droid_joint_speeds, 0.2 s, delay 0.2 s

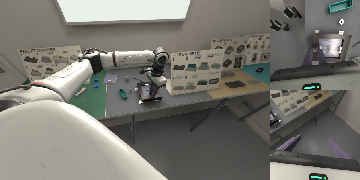R joints 47 130 -12 142 -58 62 36, 326 -328 324, 56 4 -83, 0 -100 -5, 128. L joints 80 36 -81 86 -98 92 -162, 520 191 75, 0 0 -100, 52 85 0, 21. Torso joints 402. Base. Head 36 45. Camera 136 48 513, 57 42 -71, 59 -80 0

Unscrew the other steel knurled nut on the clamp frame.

[0.00, 0.00, 0.00, 0.00, 0.00, 0.00, 0.00, 0.00, -0.03, 0.00, 0.04, 0.00, -0.02, 0.02, 0.90, 1.00, 0.000, 0.000, 0.000, 0.00, 0.00, 0.00]
